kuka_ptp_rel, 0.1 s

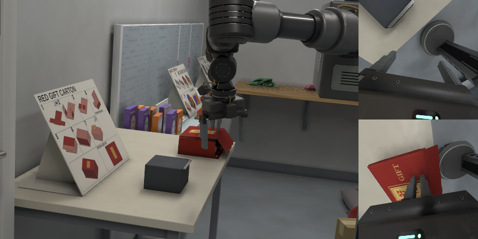R joints 91 40 -118 109 -64 -7 -110, 466 -292 88, 0 0 -100, -100 5 0, 11. L joints 95 43 -107 131 -72 -1 123, 380 245 165, -8 -10 -99, -79 -60 13, 110. Torso joints 850. Base. Camera 244 1699 506, 18 -96 -20, -98 -19 7

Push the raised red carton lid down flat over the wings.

R: PTP_REL {A1 0.00, A2 -0.11, A3 0.05, A4 -0.02, A5 -0.05, A6 0.03, A7 0.10}
L: PTP_REL {A1 0.06, A2 0.06, A3 0.02, A4 0.08, A5 -0.03, A6 0.06, A7 0.03}
